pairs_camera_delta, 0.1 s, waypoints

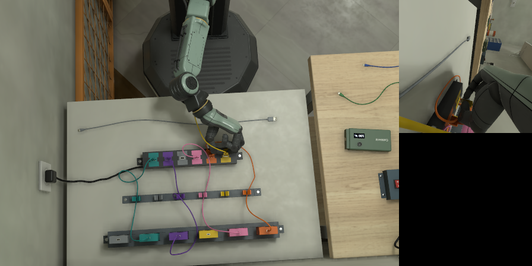R 85 70 1386, 4 94 33, 100 -4 1, 1, tips 22 41 129, 24 68 132, 8 54 76, -14 52 68. Base. Camera 2269, 0 -20 -98

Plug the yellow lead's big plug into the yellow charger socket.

position x=+0 y=+2 z=+6 rotation rx=+2.0 ry=-2.9 rz=-0.1 grip=-1 thumb thumb_x=+1 thumb_y=+6 thumb_z=-3 index index_x=+1 index_y=-6 index_z=-3 middle middle_x=+0 middle_y=+0 middle_z=+0 ring ring_x=+0 ring_y=-1 ring_z=+0 | base forward=+0 left=+0 turn_left=+0.0
